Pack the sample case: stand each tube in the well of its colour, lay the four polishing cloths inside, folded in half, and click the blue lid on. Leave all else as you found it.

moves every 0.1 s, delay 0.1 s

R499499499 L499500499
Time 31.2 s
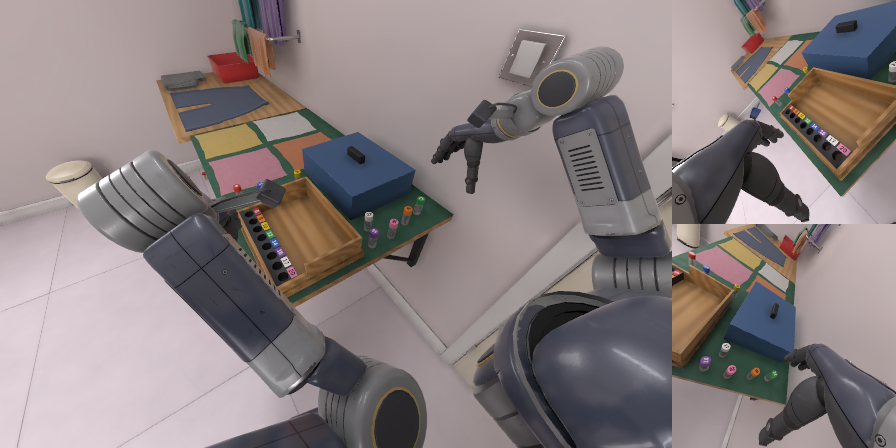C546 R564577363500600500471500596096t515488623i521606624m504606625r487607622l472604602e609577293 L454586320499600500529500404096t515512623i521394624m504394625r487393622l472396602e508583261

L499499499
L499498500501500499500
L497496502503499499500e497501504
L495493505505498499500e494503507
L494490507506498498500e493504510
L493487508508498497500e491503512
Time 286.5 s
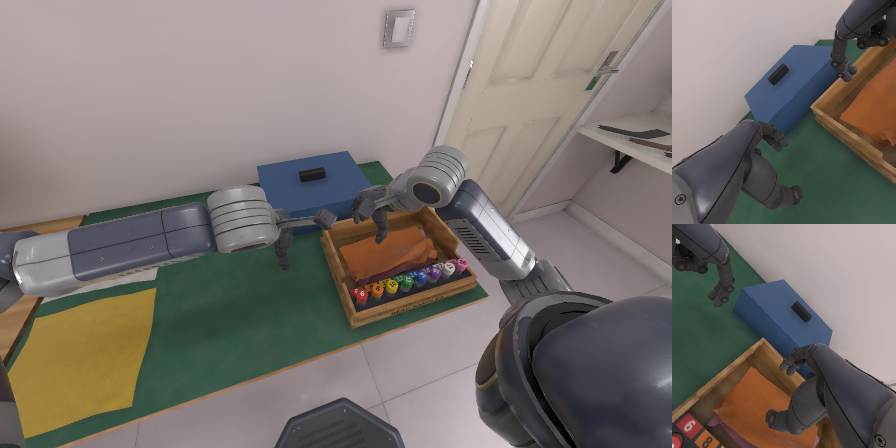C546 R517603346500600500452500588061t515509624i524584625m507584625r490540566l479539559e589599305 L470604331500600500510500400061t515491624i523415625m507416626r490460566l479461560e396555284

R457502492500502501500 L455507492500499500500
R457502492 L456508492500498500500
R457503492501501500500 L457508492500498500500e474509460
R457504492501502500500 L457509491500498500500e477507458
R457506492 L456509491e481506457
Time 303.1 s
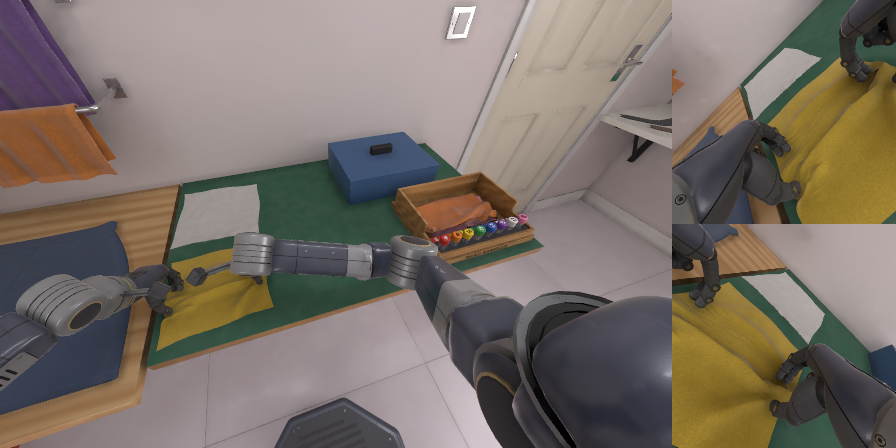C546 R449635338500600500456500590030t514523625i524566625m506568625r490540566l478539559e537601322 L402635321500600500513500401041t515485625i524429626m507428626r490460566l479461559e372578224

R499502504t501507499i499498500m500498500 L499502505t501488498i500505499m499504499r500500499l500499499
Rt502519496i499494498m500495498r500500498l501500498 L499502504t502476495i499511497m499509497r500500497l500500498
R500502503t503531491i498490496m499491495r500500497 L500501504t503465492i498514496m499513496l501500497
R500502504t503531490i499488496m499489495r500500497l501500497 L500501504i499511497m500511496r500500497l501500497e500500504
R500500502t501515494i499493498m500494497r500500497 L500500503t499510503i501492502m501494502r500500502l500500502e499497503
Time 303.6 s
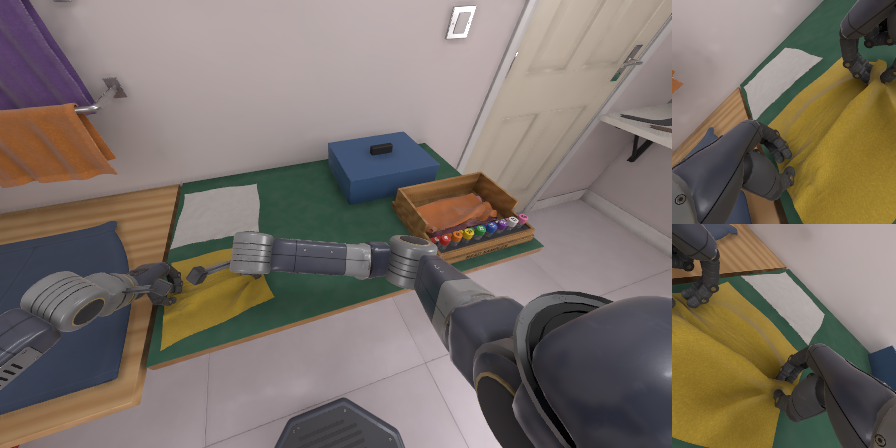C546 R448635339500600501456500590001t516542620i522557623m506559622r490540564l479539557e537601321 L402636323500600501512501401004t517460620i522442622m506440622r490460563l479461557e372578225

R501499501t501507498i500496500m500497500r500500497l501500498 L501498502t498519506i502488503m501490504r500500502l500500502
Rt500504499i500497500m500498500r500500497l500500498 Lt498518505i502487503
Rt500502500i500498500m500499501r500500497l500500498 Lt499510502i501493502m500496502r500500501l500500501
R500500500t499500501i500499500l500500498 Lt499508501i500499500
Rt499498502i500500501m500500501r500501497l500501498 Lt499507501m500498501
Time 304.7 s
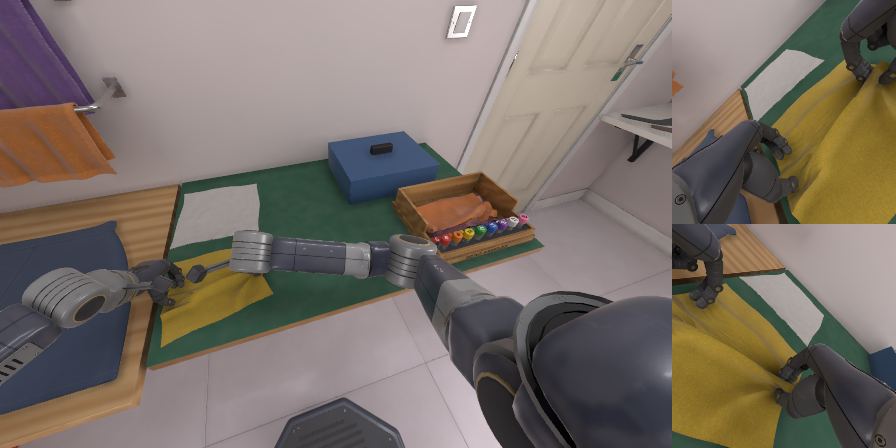C546 R448635340500600501457499590003t516539623i523555625m506558624r490542558l478540553e537601321 L402635324500600501513501401031t515478625i524432625m506431626r490460566l479461559e372577226

Rt500502500i500499500m500498500r500500501 Lt500496500i500504500m500504500
Rt501511497i500495498m500495498 L500501501t500494500i500505500m500505500
Rt502520492i499490496m499490496r499500500 L500501502i500505500m500506500
Rt502523490i498488495m499489495r500501498l500501499 L500502503t500497499i500505500m500506499
Rl500501498 L500502504i500505500m500506500
R500501500m500489495r500501498 L500502504i500505500m500505500
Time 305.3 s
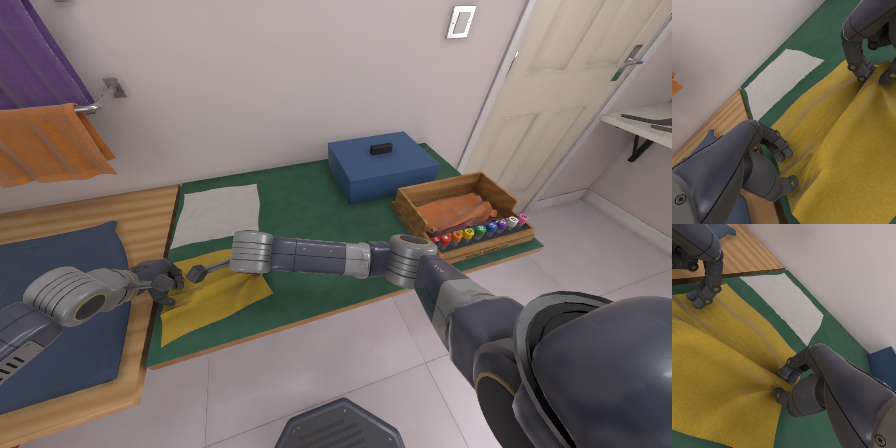C546 R448635340500600501457499590000t516540623i524555625m506556624r490542559l478540553e537601322 L401635325500600501513501401026t515477625i524437625m506436626r490460566l479461559e371577227

Rt502523489m500488494r500500498 L500502503t501496499i500505500m500505500
L500501503i500505500m500505500
Ri497487494r500500499 L500501503i500505500m500505500
L500501503i500506500m500505500
L500501503t500499500i500505500m500505500
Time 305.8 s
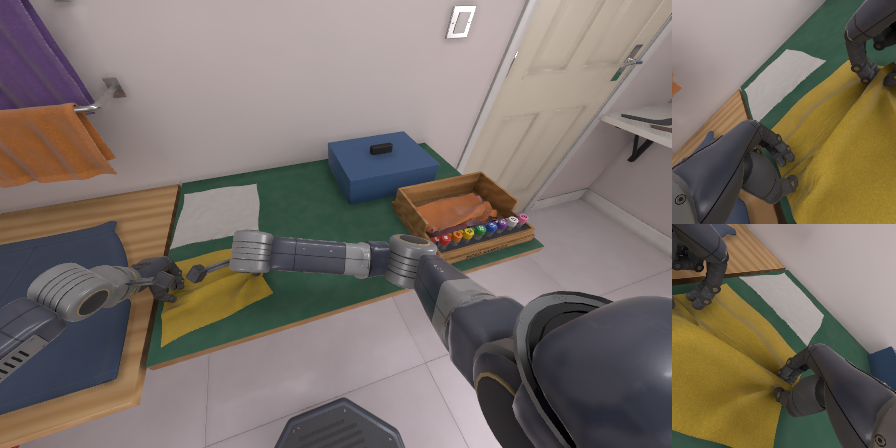C546 R448635340500600501456499590000t516541623i523555625m506556624r490543556l478541551e537601322 L401635327500600501512501401016t515476624i524446625m506445625r490460566l479461559e371577228

Li500506499m500505500
Lm500505500
Lt500493499i499503499m500502499
Lt501481496i497506497m499507496r500500498l500499498
Lt503472492i496511495m498512493r500500497l501500497
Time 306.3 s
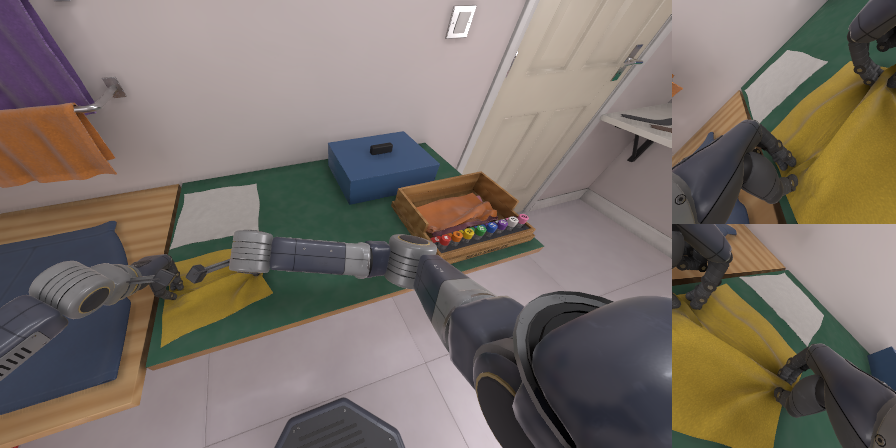C546 R448635340500600501456499590000t516541623i523555625m506556624r490543556l478541551e537601321 L401635328500600502512502401008t515475624i524453625m507450625r490460566l479461559e372577229

Lt503473490i496511494m498512493l501500497
Lr500500497l501499498
L501500500t503475490i495509495m498511494r500500497l500500498
Li495510495l500500498
Lr500500497l500500498
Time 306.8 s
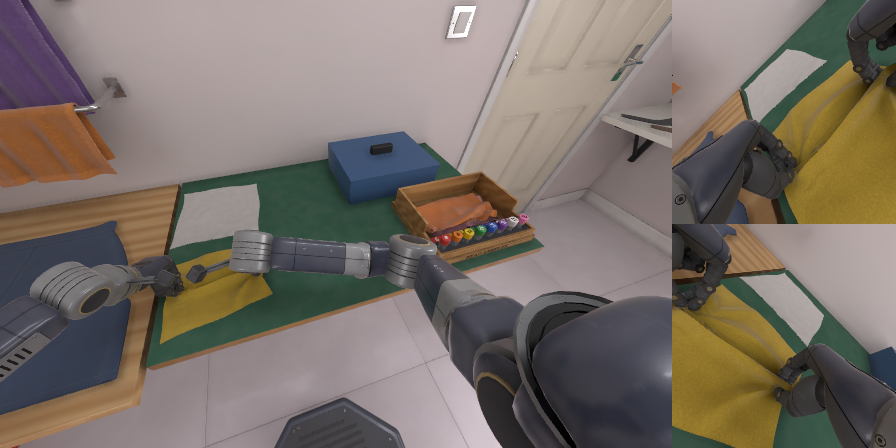C546 R448635340500600501456499590000t516541623i523555625m506556624r490543556l478541551e537601322 L401635327500600501513501401000t514465623i524455624m506455623r490460561l479460555e372577229

Lm498511494l500499498
R501500501 Lt504475490r500499497l500499498
R501499501 L501498500l500499498
R501498500 L501497500r499499498
R501496500 L501496499r499499499l500499499
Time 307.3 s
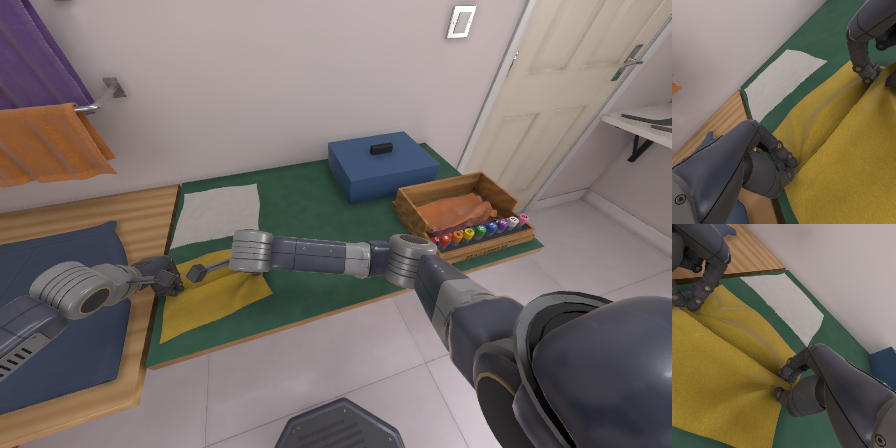C546 R448635340500600501456499590000t516541623i523555625m506556624r490543556l478541551e537600322 L401635327500600501513501401000t515465623i524456623m506455624r491459557l479459552e372577229

R501494499 L501495499
R501493499 L501493499t503475490r500498499
R501493499 L501492499
R501491500 L501491500
R501489500 L501489500
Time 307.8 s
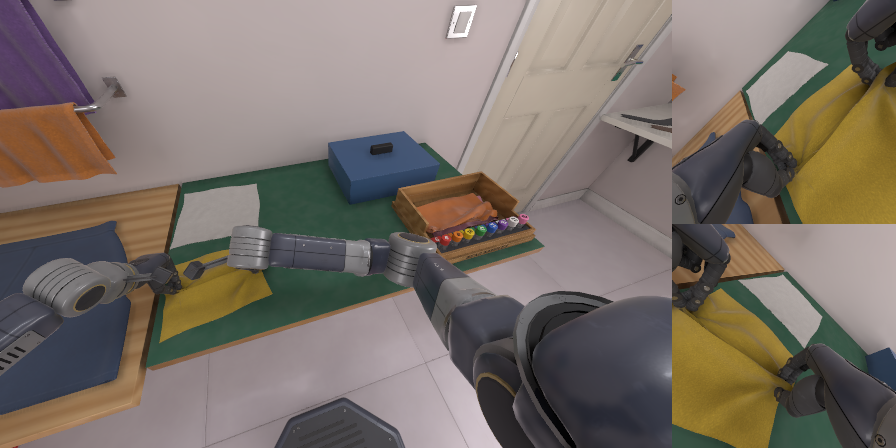C546 R448632340500600501457499590000t516541623i523555625m506556624r490543556l478541551e536600322 L401632327500600501513501401000t515465623i524456624m506455624r490457556l478458551e371576229

R501488499 L501488499
R501488499 L501488499e498491500
R501489499 L501488500e498491501
R501493499 L501492500e499494502
R501497500
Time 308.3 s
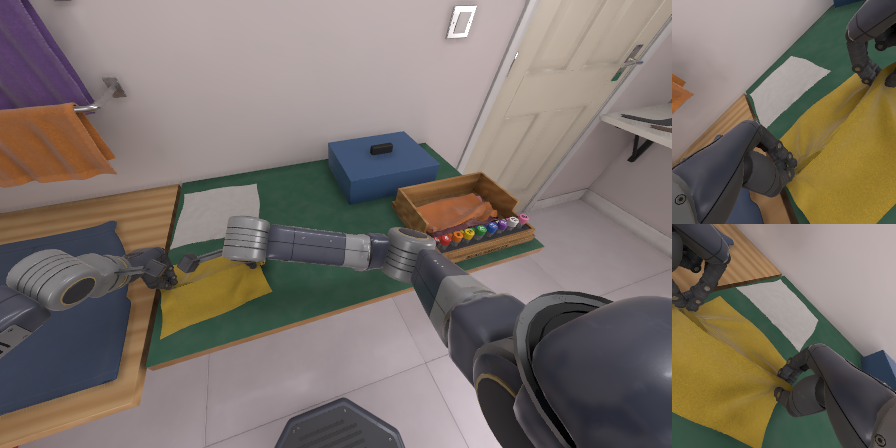C546 R448626340500600501456499590000t516541623i523555625m506556624r490543556l478541551e535597323 L401626327500600502513502401000t515464623i524456624m507455624r490457556l478458551e371572229

hold
hold
R502492500 L502492500
R502484500 L502484501
R503475501500499500500 L503475501500501500500
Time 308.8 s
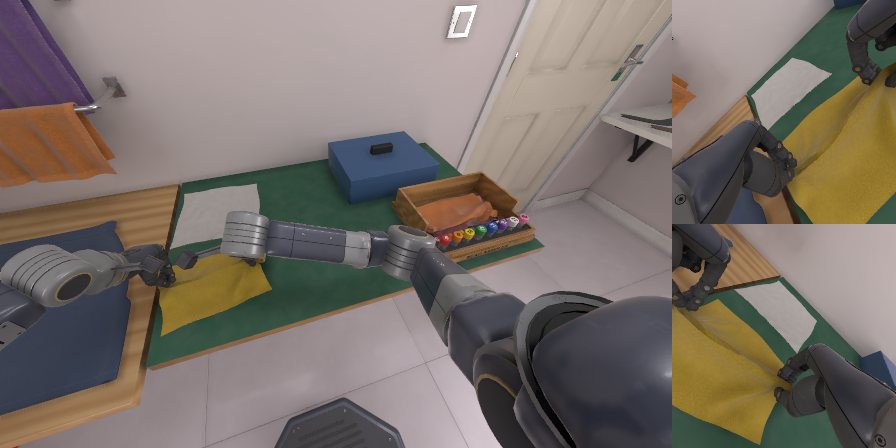C546 R448623340500600501457499590000t516541623i523555625m506556624r490543556l478541551e535596323 L401624327500600501513501401000t515464623i524456624m507455624r490457556l478458551e371571229

R504470501e498483508 L504469502499501500500
R506467503499499500500 L505466503
R508467505499499500500 L507466504e499479510
R513470507e500492503 L511468506500501500500e501479514
R517473509e510488506 L515470509
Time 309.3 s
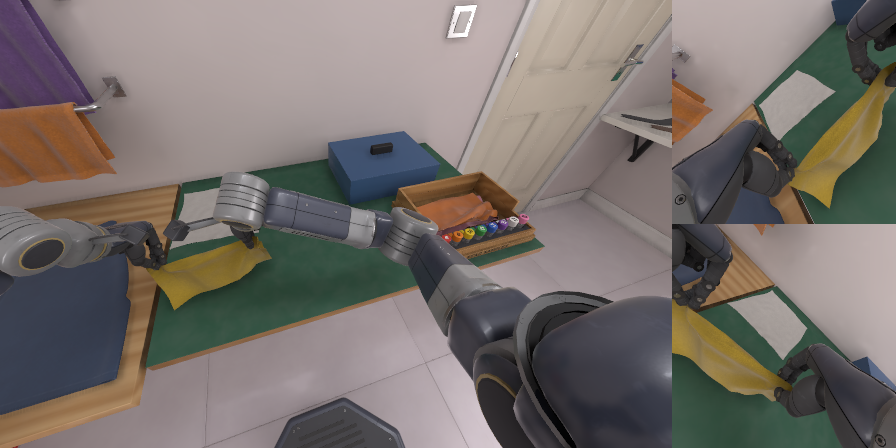C546 R450609341500600500455500589000t516541623i523555625m506556624r490543556l478541551e534588327 L403609329500600501512501401000t515464623i524456624m507455624r490457556l478458551e370562232

R521477512e517487507 L519474511
R524480514e519490506 L523478513499500500500
R526482514 L525480514
R527483515 L526481514
R526484514 L526482514
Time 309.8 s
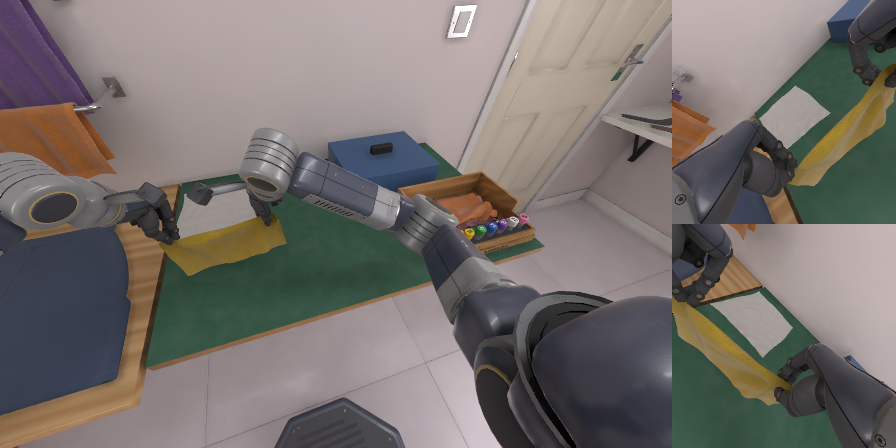C546 R463596349500600500455500589000t516541623i523555625m506556624r490543556l478541551e542583330 L415595336500600500511500401000t515464623i524456624m507455624r490457556l478458551e372553244

R527485514 L526483514
R528486515 L526484514e511486525
R528488514 L528486514e513486526
R529490513 L529488513e515489527
R530492513 L530490513e516491527
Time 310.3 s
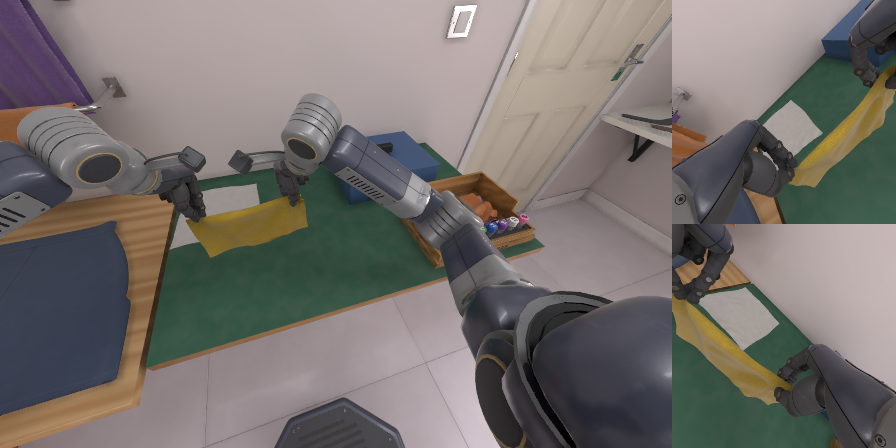C546 R476589356500600500455500589000t516541623i523555625m506556624r490543556l478541551e553582330 L428587343500600500511500401000t515464623i524456624m507455624r490457556l478458551e378546258

R531495513 L531493512e518492527
R531497512 L531495512
R531498512 L531497511
R531498511e522502493 L532497511
R531498511e523503492 L532498511
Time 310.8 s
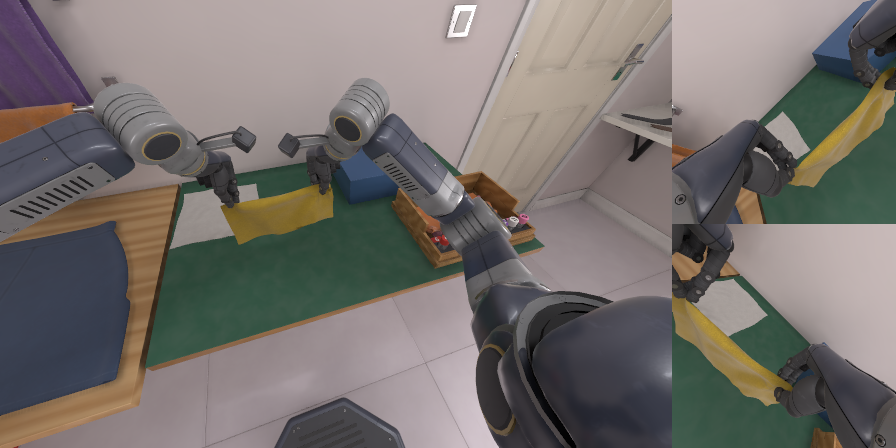C546 R494587363500600500455500589000t516541623i523555625m506556624r490543556l478541551e564584327 L446583351500600500511500401000t515464623i524456624m507455624r490457556l478458551e388542272

R532498511e521504491 L532498511
R532499511e519504491 L532498511
R531499511e518504491 L531498511
R530499511e517503491 L531499511
R531498511 L531498511
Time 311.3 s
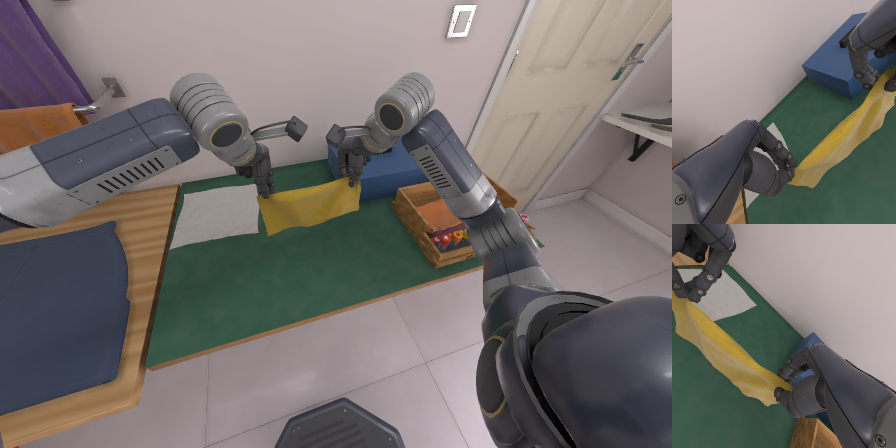C546 R511587370500600500455500589000t516541623i523555625m506556624r490543556l478541551e576586322 L463583357500600500511500401000t515464623i524456624m507455624r490457556l478458551e400540284

R531498511 L531498511
R531498510 L531499511e529499516
R531498511 L531498511
R530499511 L531497510
R526499509 L528498509
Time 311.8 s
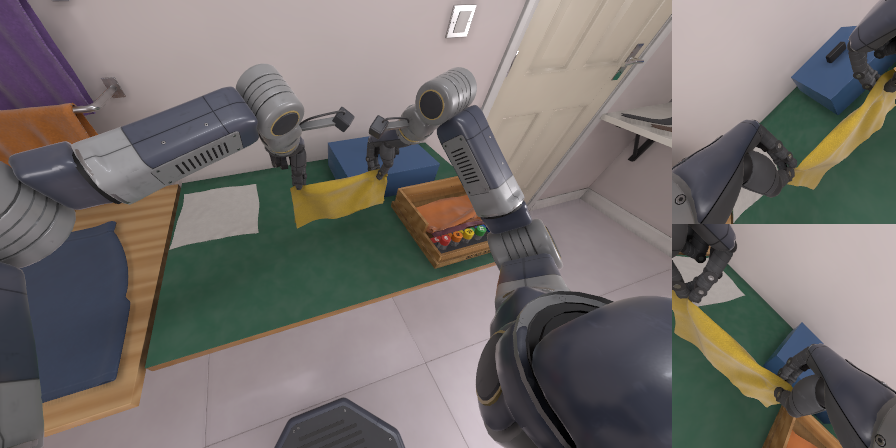C546 R528586376500600500455500589000t516541623i523555625m506556624r490543556l478541551e584587317 L481582364500600500511500401000t515464623i524456624m507455624r490457556l478458551e416539293

R523498508 L524499508
R517498505 L517499505
R511499503 L511499503
R505499501 L505498501
hold
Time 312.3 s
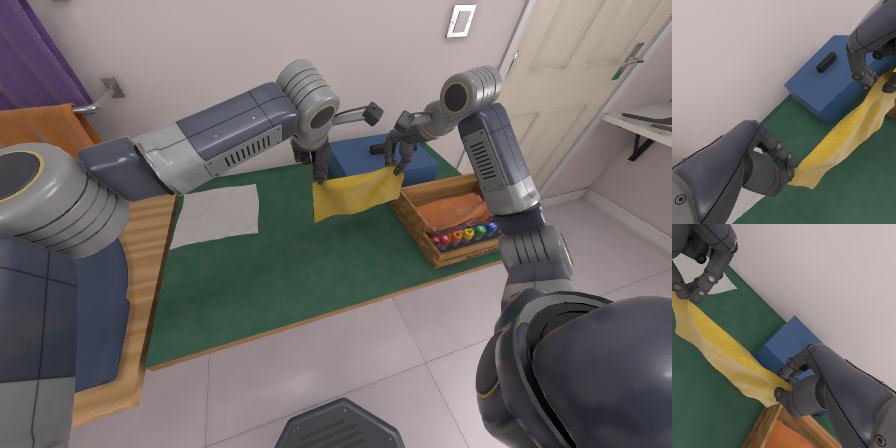C546 R538586380500600500455500589000t516541623i523555625m506556624r490543556l478541551e587587314 L491582368500600500511500401000t515464623i524456624m507455624r490457556l478458551e428541297

hold
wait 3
R498499498 L498499498
hold
hold
L499500499
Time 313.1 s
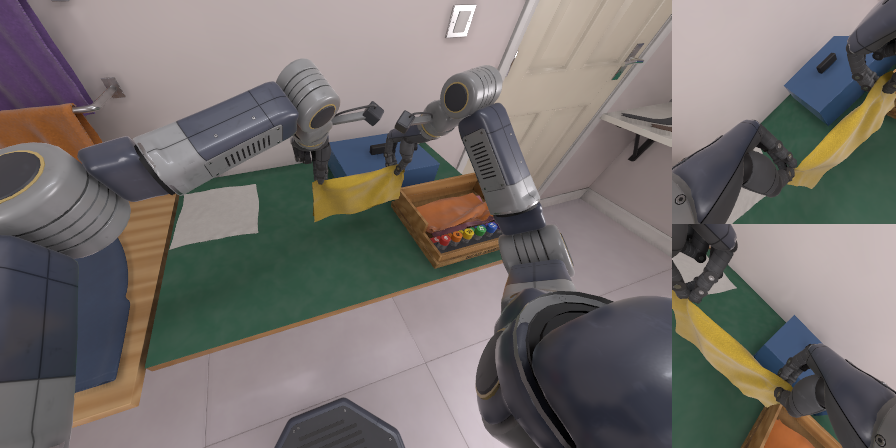C546 R538586380500600500455500589000t516541623i523555625m506556624r490543556l478541551e587587314 L491582368500600500511500401000t515464623i524456624m507455624r490457556l478458551e428541297

Le501497499
hold
hold
hold
hold
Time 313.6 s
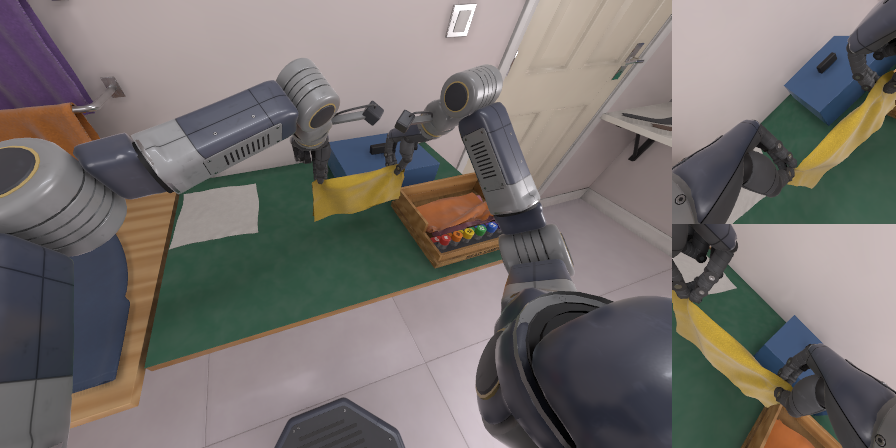C546 R538586380500600500455500589000t516541623i523555625m506556624r490543556l478541551e587587314 L491581368500600500511500401000t515464623i524456624m507455624r490457556l478458551e428539297

B500498500
B501491500
B502480500
B503470499
B504461499
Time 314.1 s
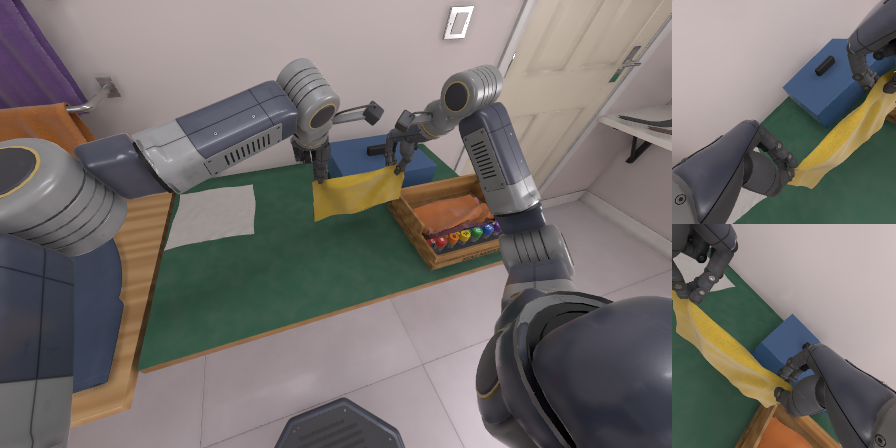C546 R538585380501600500455500589000t516541623i523555625m506556624r490543556l478541551e589587315 L491581368501600500511500401000t515464623i524456624m507455624r490457556l478458551e430540298

B505454499
B505447500
B505443499
B506440499
B506439499
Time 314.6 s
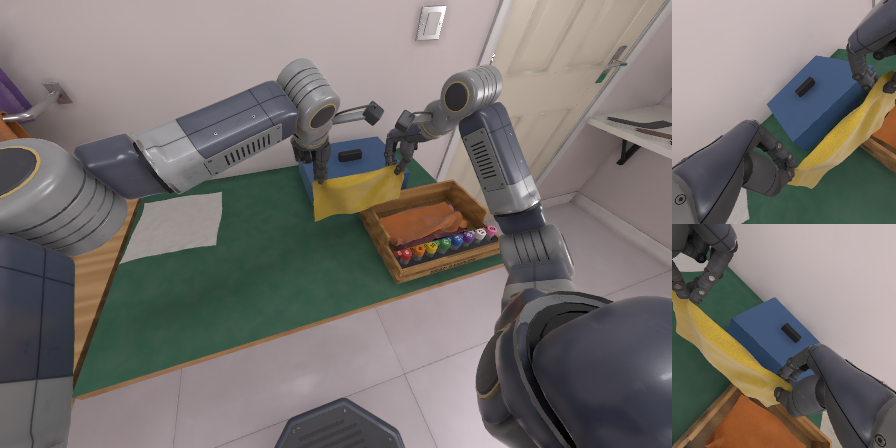C546 R538586380500600500455500589000t516541623i523555625m506556624r490543556l478541551e584587313 L491582368500600500511500401000t515464623i524456624m507455624r490457556l478458551e425540296

L499499499 B506439500
B505441499
B505445499
B505451499
B504459500
